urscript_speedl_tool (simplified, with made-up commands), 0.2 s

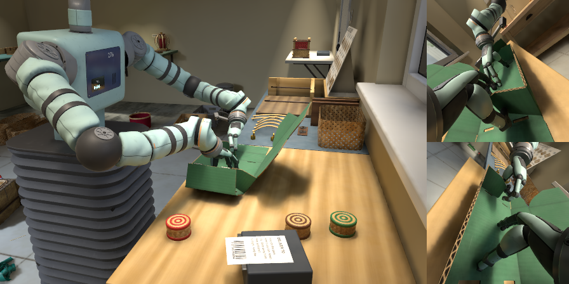R 19 466 941, 3 100 2, 71 -3 71, 80, tips 13 -8 104, 18 86 105, 4 84 105. L 50 445 1056, -9 96 -27, 4 27 96, 29, tips 11 -10 92, 14 -63 92, 5 -38 63. Base. Camera 1279, -1 35 94, 100 2 0

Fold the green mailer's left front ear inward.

right: speedl(in_tool([0.000, -0.002, -0.001, 0.00, 0.00, 0.00]), a=5)
right: rq_move(9)
right: set_thumb([0.000, 0.000, 0.000])
right: set_index([0.000, 0.000, 0.000])
right: set_middle([-0.003, 0.006, 0.001])
left: speedl(in_tool([0.083, -0.065, 0.033, -0.07, 0.36, 0.57]), a=5)
left: rq_move(181)
left: set_thumb([0.001, -0.012, -0.003])
left: set_index([0.000, 0.000, 0.000])
left: set_middle([0.000, 0.000, 0.000])
set_base([0.000, 0.000, 0.00])
